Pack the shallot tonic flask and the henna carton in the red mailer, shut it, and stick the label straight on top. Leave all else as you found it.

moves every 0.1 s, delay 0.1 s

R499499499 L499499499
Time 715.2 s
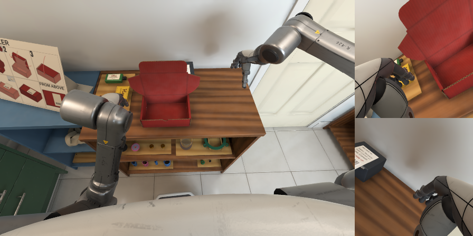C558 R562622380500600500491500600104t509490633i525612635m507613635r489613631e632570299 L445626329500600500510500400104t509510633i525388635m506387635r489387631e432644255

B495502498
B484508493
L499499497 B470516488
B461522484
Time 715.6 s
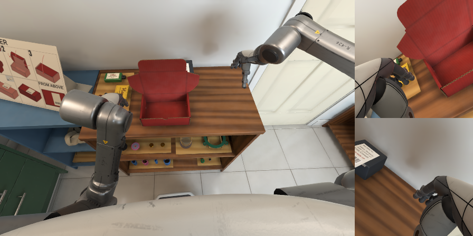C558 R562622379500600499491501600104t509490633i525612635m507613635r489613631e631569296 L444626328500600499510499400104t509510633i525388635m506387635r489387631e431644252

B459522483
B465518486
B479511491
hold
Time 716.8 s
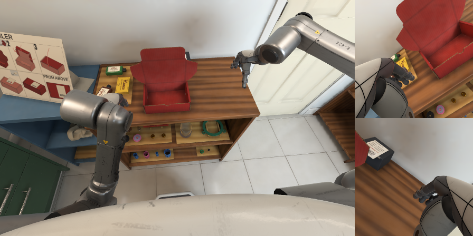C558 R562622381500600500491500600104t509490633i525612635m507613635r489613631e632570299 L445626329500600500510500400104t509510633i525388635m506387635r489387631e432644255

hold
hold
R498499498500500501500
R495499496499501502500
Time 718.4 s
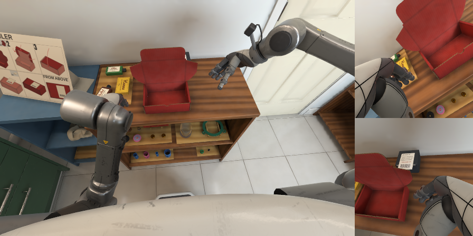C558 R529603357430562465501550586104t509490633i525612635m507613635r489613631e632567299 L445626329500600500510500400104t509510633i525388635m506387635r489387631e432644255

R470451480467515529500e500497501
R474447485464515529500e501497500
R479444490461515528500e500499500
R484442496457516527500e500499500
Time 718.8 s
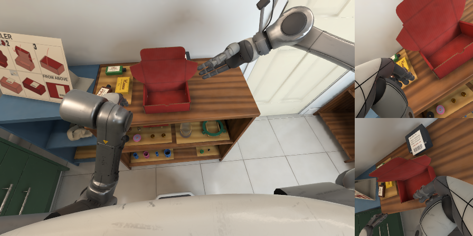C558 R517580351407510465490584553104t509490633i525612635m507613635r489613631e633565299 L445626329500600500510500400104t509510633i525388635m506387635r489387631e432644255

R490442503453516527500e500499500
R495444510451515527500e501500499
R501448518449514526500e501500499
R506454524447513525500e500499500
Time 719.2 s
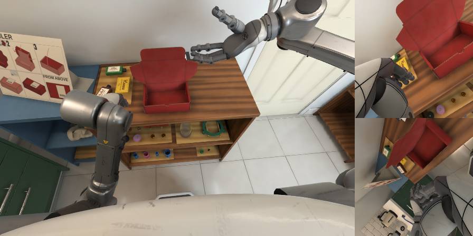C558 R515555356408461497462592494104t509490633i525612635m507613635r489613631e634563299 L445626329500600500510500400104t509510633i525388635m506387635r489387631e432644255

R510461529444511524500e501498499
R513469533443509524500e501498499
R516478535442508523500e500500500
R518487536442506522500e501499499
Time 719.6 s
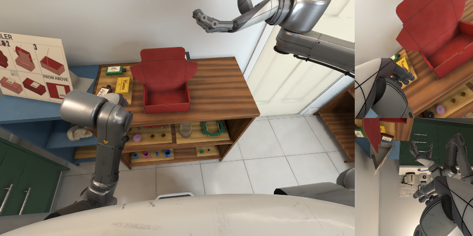C558 R521541372426452547433546441104t509490633i525612635m507613635r489613631e634561299 L445626329500600500510500400104t509510633i525388635m506387635r489387631e432644255

R518496535441505522500e501498499
R517503534442503523500e501497499
R516511531443502523500e500499500
R515518527443501523500e500500500
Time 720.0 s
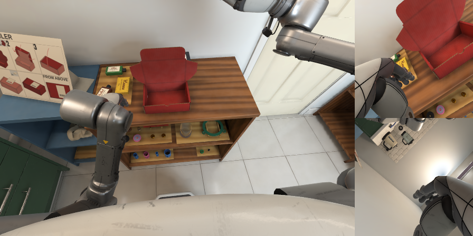C558 R529543388438486577429469437104t509490633i525612635m506613635r489613631e634558298 L445626329500600500510500400104t509510633i525388635m506387635r489387631e432644255

R514523522444500522500e501498499
R511525517447499522500e501498499
R509526513449499522500e501497499
R507528509450499522500e500499500
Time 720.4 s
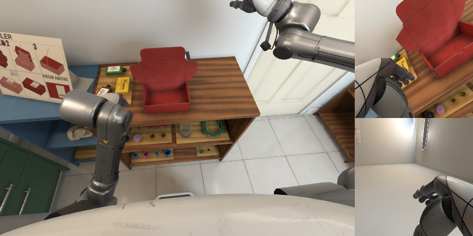C558 R534555396434525571449415483104t509490633i525612635m506613635r489613631e635557298 L445626329500600500510500400104t509510633i525388635m506387635r489387631e432644255

R505528505453499522500e500499500
R503527501456499521500e500498500
R502525498459499520500e500498500
R501523496462499519500e500498500
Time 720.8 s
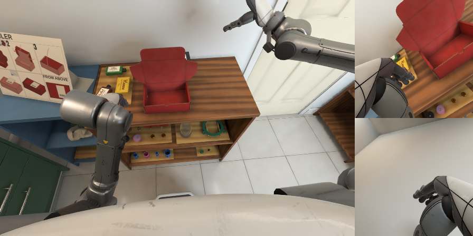C558 R535568396422541546477411541104t509490633i525612635m506613635r489613631e635556297 L445626329500600500510500400104t509510633i525388635m506387635r489387631e432644255

R500521495465499518500e501497499
R499518494468499516500e500495501
R498515493472499514500 Le500500502
R498513493476499513500
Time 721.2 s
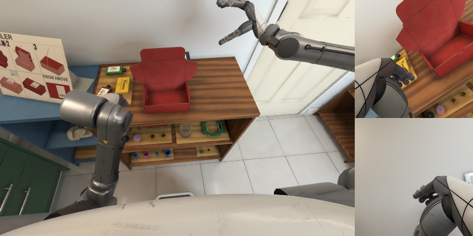C558 R535575393411538526495436577104t509490633i525612635m506613635r489613631e636554297 L445626329500600500510500400104t509510633i525388635m506387635r489387631e432644256

R498509493480500511500
R497509493482500509500
R498506495486500507500
R498504496490500505500
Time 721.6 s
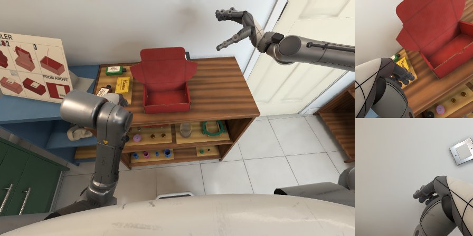C558 R534579391406529517503458591104t509490633i525612635m506613635r489613631e636553297 L445626329500600500510500400104t509510633i525388635m506387635r489387631e432644255

R499503497494500503500
R499500498497500502500
hold
hold
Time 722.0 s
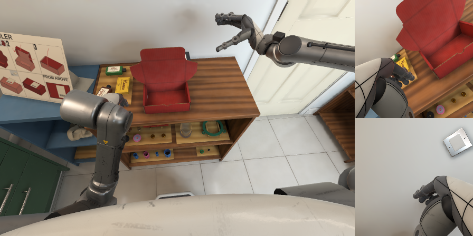C558 R534580390405527515505464593104t509490633i525612635m506613635r489613631e636553296 L445626329500600500510500400104t509510633i525388635m506387635r489387631e432644255

R498499498
hold
R499499499500499498500t500503501i500497501m500496500r500497500 L497500503500502500500t500497501i500503501m500503500r500504500
R499500500501498497500t501507501i500493501m500493500r500493500 L494501510501506501500t501493501i500507501m500507500r500507500e485498505
R499501500502497495500t501509500i500490500m500491500r500490500 L488502522503513502500t501491500i500510500m500510500r500509500e460494509
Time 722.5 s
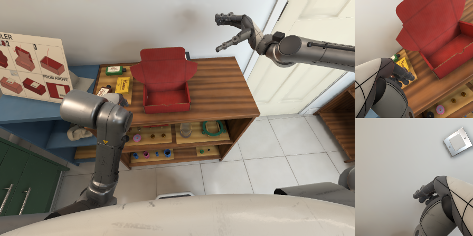C558 R534580390405528514503464593102t509492634i525610636m506610635r489611631e636553297 L444626331500600500508500400103t509508634i525390636m506389635r489389631e429644256

R499502501503496492500t502510500i500490499m500490500r500490500 L481504535504520503500t502490500i500510499m500510500r500510500e435486513
R498502502504495489500t502509500i500491499m500490500r500490500 L475506544505525504500t500497500i500499500m500501500r500505500e433481515
R498502502505495488500t502510500i500491500m500489500r500490500 L473506548506528504500t501483501i500508501m500506500r500504500
R499503501505494488500t502510500m500490500r500495500 L474505550506530504500t500498500i500503500m500503500
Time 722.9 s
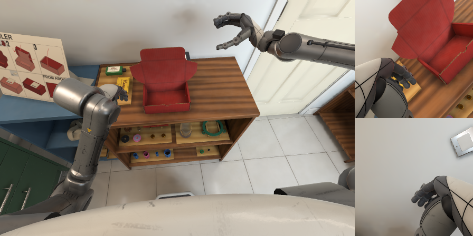C558 R534582391409539510493460591076t511505634i525596635m506597635r489597631e636554297 L437629346494600505478504403084t511498634i525398636m506398635r489399631e405637262

R500503501504494488500t501503500i500494500m500495500r500495500 L475505550507530504500t500494500i500503500
R500504501504494488500t501503500m500497500r500495500 L475505549507529504500t500482498i499510500m500507500
R499502501505494489500t500507500i500496500m500498500r500496500 L476505548507529504500t499504499i500499499m500501500
R499504501504494489500t500500499i500499500m500499500r500499500 L478505547507529504500m500498500e477471529
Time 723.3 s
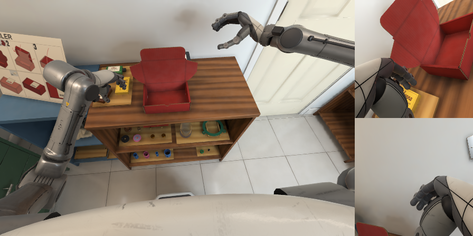C558 R534585392416554505478457587061t512512634i525589635m506589635r489590631e635560298 L427631367492599515439507421059t513482634i524409636m506405635r489401631e390626272

R499503501504494488500t500501500i500499500m500499500 L481505545507530503500e484470532
R499503501504494488500t500498500i500501500 L486504541506530504500e489469534
R499502501505495489500 L493503536506529504500e495470535
R499503500504495491500 L500503530507528504500
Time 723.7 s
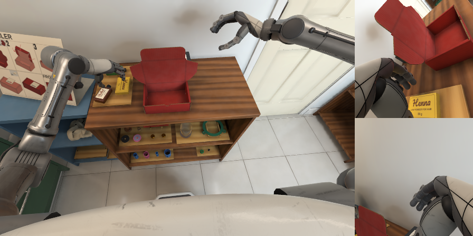C558 R535587392426567502463457582059t512513634i525588635m506588635r489590631e633560300 L421634386495597525411507454078t511496634i525402635m506402635r489401631e385613285

R499501500503496493500m500501500 L505502525506528504500
R499500499501498496500 L507501519505523504500
L506501514504517503500
R500499498500500499500 L503500507502510501500
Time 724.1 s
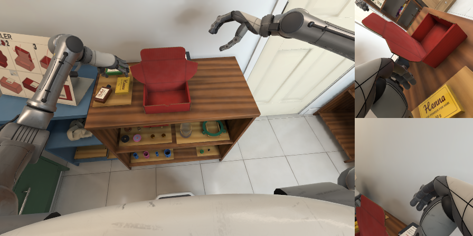C558 R535588393432573501456458579059t512513634i525589635m506589635r489590631e632559301 L423635396500594533401504489078t511496634i525402635m506402635r489401631e387605296

L501499502
hold
hold
hold
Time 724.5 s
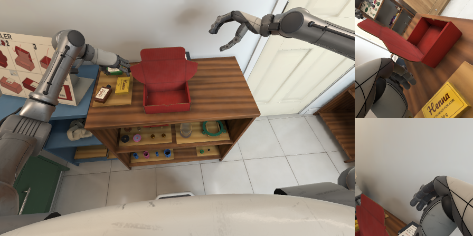C558 R535588393432573501456458579060t512513634i525589635m506589635r489590631e632559301 L424635398502594534400504495078t511496634i525402635m506402635r489401631e388603298

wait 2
R498498498 L499498498
hold
L499499498
R499499498
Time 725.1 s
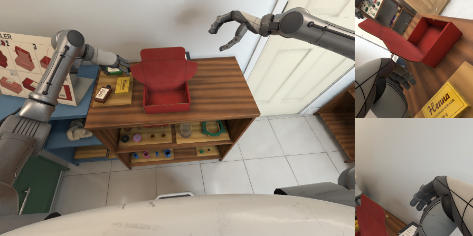C558 R534588393432573501456458579060t512513634i525589635m506589635r489590631e632559301 L424635397502594534400504495078t511496634i525402635m506402635r489401631e388603298

hold
L499500499t500501500m500499500r500499500
L499506498i500499500
L500514498
L500524498500499500500
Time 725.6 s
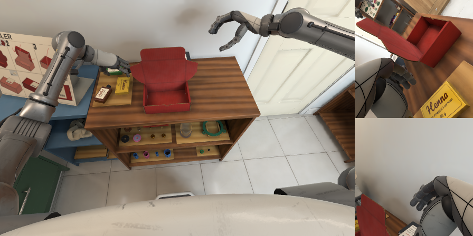C558 R534588392432573501456458579060t512513634i525589635m506589635r489590631e632559301 L424638397502594534400504495080t511497634i525401635m506401635r489401631e388605297

L500529499
L500530499
L500526499
L499520498
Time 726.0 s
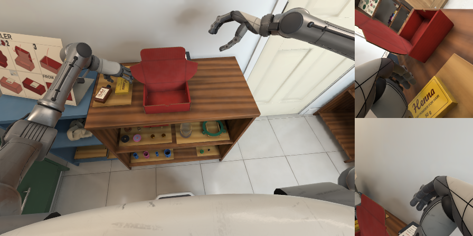C558 R534588392432573501456458579060t512513634i525589635m506589635r489590631e632559301 L424650397502594534400504494080t511497634i525401635m506401635r489401631e391608296

L499513498
L500506499
hold
L500499499
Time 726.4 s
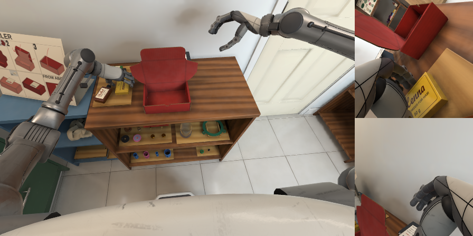C558 R534588392432573501456458579060t512513634i525589635m506589635r489590631e632559301 L424654397502594534400504494080t511497634i525401635m506401635r489401631e392609295

hold
Lt500497500i500503500m500502500r500502500
Lt501494500i500507500m500505500r500505500
Lt501491500i500510500m500508500r500508500
Lt501495500i500506500m500510500r500510500
Lt501495500i500506500m500505500r500505500
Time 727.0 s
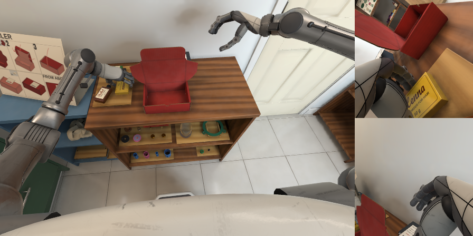C558 R534588392432573501456458579060t512513634i525589635m506589635r489590631e632559301 L424654397501594534400504494065t512490634i525409635m506408635r489407631e392609295

Lt500500501i500501500m500501500r500504500
Lt500492500i500504500m500501500r500504500
Lt501483499i499507500m500503499
Lt501478497i499511499m500505499
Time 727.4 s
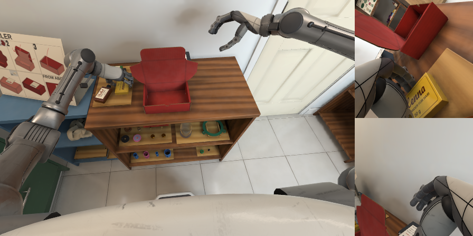C558 R534588392432573501456458579060t512513634i525589635m506589635r489590631e632559301 L424654397501594534400504494062t512488634i525411635m506410635r489414631e392609295

L500494499t501480497m500506499
L500487498t501480497i499514499m500508499r500502500
L498479493t501480497
L497474485t501480497r500502500
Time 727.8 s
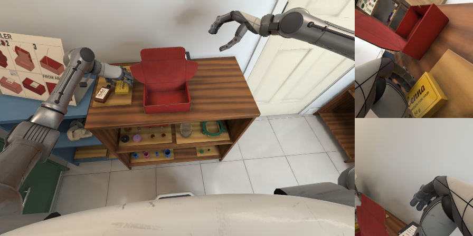C558 R534588392432573501456458579060t512513634i525589635m506589635r489590631e632559301 L424651397501594534400504494059t513486634i525411635m507410635r489416631e390609294

L496474472t501481498
L497478462500500500500t501481498
L504483457t501481498
L516486458t501481497i499512499
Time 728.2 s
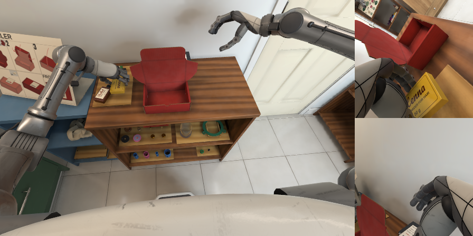C558 R534588392432573501456458579060t512513634i525589635m506589635r489590631e632559301 L423641385501594535400503494059t512487634i525412635m507411635r489417631e382612284

L530488464t501481498e502515482
L541490470t500482498m500506499
L548492478t500482498
L551493485t500482498i500511499
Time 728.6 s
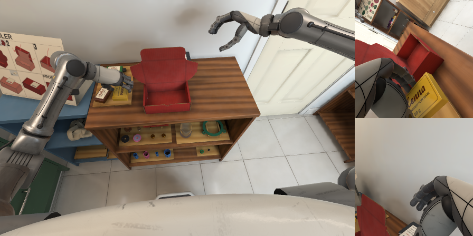C558 R534588393432573501456458579060t512513634i525589635m506589635r489590631e632559302 L436637372501594535400503494059t512487634i525412635m507411635r489417631e384618278

L553494493500499499500t500482498
L555495498t500482498e532509517
L554496504t500483498i499511499e536507521
L553497508500500500500t500483498
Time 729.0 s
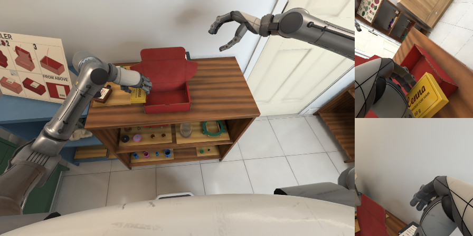C558 R534588393432573501456458579060t512513634i525589635m506589635r489590631e632559302 L458635369501594534400503493059t512487634i526412635m507411635r489417631e396621285

L550497511500499500500t500483498
L547497512t500483498
L535498509t500483498
L523499506t500483498
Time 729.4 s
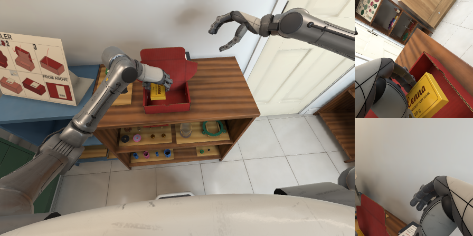C558 R534588393432573501456458579060t512513634i525589635m506589635r489590631e632559301 L478634374500594534400503492059t512487634i525412635m507411635r489417631e409620293

L511499502t500483498
L502499500t500483498
Lt500483498
Lt500483498
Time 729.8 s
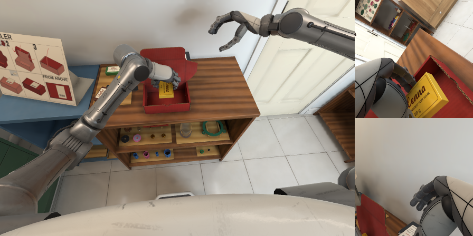C558 R534588393432573501456458579060t512513634i525589635m506589635r489590631e632559301 L483634376500594534400503492059t512487634i525412635m507411635r489417631e411620295

Lt500483498
L499504498500499500500t500483498
L499510498t500483498
L499520497t500483498
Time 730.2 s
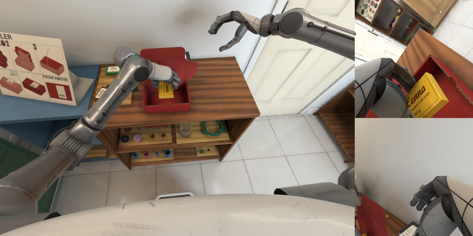C558 R534588393432573501456458579060t512513634i525589635m506589635r489590631e632559301 L483636375500594534400503491059t512487634i525412635m507411635r489417631e411621293

L499526498t500483498e505511489
L499531498t500483498
L500530499t500483498
L499525499501499500500t501483498
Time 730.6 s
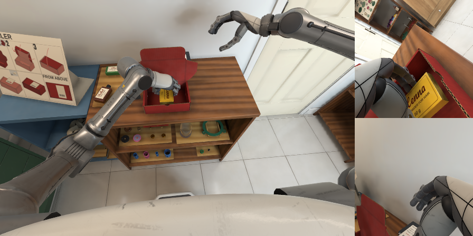C558 R534588393432573501456458579060t512513634i525589635m506589635r489590631e632559301 L483648375500594534400503491059t512487634i525412635m507411635r489417631e412625289

L499519498t501483498
L499511499t501483498
L499506499t501483498
Lt501483498
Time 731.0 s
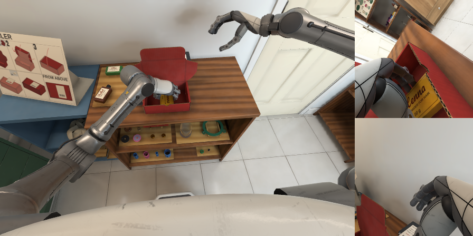C558 R534588393432573501456458579060t512513634i525589635m506589635r489590631e632559301 L483654375500594535401503490059t512487634i525412635m507411635r489417631e413627287

Lt501483498
Lt501483498
Lt501483498
Lt500487499i499508500m500504500
L499500499t500496500i500503500m500501500
Lt500501500i500500499m500500499
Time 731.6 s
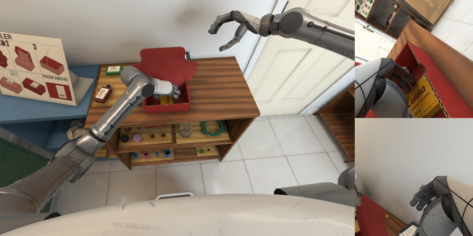C558 R534588393432573501456458579060t512513634i525589635m506589635r489590631e632559301 L483655375500594535401503490060t512487634i525411636m507410636r489417631e413627287

Li500499500m500499500r500499500
Lm500499500r500498500
Lt500501500i500499500m500499500r500498500
Lt500503500i500498500m500497500r500496500
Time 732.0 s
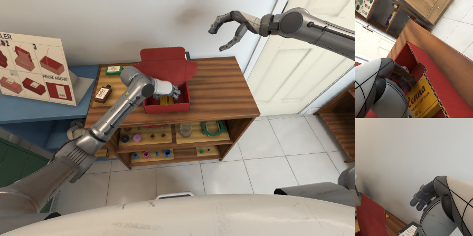C558 R534588393432573501456458579060t512513634i525589635m506589635r489590631e632559301 L482655375500594535401503490064t512489634i526409636m507409635r489416631e413627287

Lt499507500i500494500m500494500r500491500
Li500493500m500494500r500487500
Li499496500
L499498499
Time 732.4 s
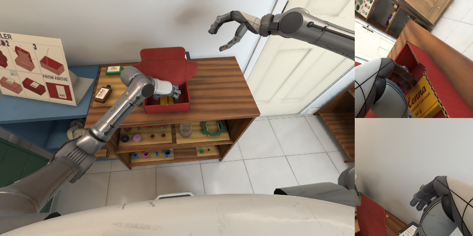C558 R534588393432573501456458579060t512513634i525589635m506589635r489590631e632559301 L482655375500594535401503490076t511495634i526403635m507403635r489404631e413627287

L499492499
L499484499
L499473499
L496465499500501500500
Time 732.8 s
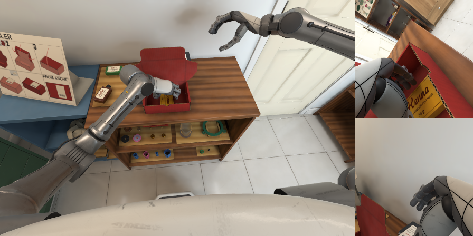C558 R534588393432573501456458579060t512513634i525589635m506589635r489590631e632559301 L482651375500594535401503490078t511496634i525403636m507402635r489402631e412626288

L486464499500502500500
L474469498500503500500
L460478498501505500500e473489500
L448486498502507500500e467489494
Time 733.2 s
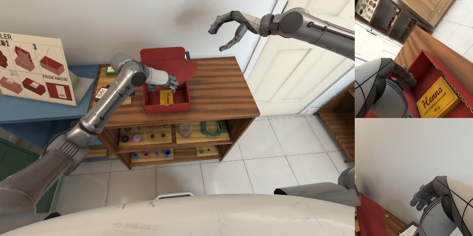C558 R534588393432573501456458579060t512513634i525589635m506589635r489590631e632559301 L475637375501594535400503493078t511496634i525403636m507402635r489402631e404621291

L441492498502508500500e463488490
L440495498501508500500
L440498499501507500500
L439499500501507500500
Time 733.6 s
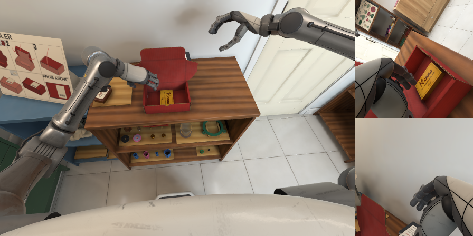C558 R534588393432573501456458579060t512513634i525589635m506589635r489590631e632559301 L453634375505592538400503505078t511496634i525403636m507402635r489402631e388616286

L439500502501507500500
L440500504502507501500
L440501506502507501500e482483499
L441500508501507501500e486483503
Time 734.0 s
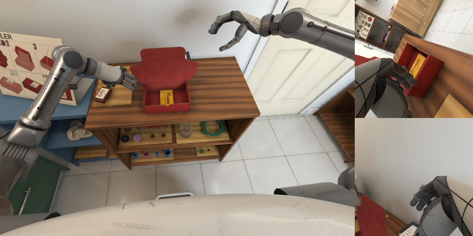C558 R534588393432573501456458579060t512513634i525589635m506589635r489590631e632559301 L428634376508591540401502515078t511496634i525403636m507402635r489402631e377609282

L445500509501506500500
L449500509501505500500
L461500507501504501500
L474499504501503501500
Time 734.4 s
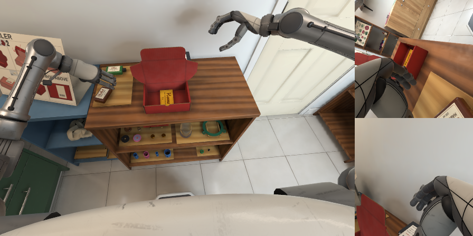C558 R534588393432573501456458579060t512513634i525589635m506589635r489590631e632559301 L406635380512591540403503524078t511496634i525403636m507402635r489402631e373602284

L488499501
L496499500
hold
hold
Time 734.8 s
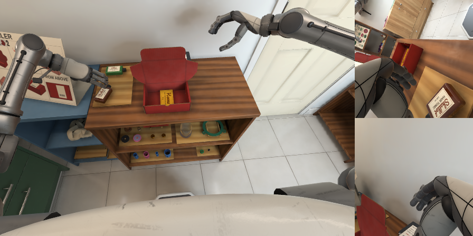C558 R534588393432573501456458579060t512513634i525589635m506589635r489590631e632559301 L401635381513591541403502526078t511496634i525403636m507402635r489402631e372601285

hold
hold
L500507499t500498500i500502500m499502500r500502500
L501515499t500496500
L501524499t500499500i500501500m500501500r500501500
